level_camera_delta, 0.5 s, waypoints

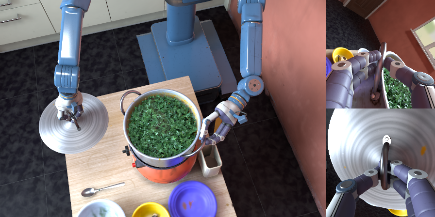R -374 1055 485, -22 96 -17, 77 28 58, 0, tips 0 -1 144, 12 5 146, -12 5 146. L 109 980 371, -67 19 -72, -56 -76 33, 4, tips 0 12 145, 12 -7 146, -12 -10 147. Camera 1381, -3 90 44, 100 3 0

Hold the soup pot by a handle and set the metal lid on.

R532355496499484500500t500512494i500490496m500490495 L501500500500500500496t500492497i500503499m500508497
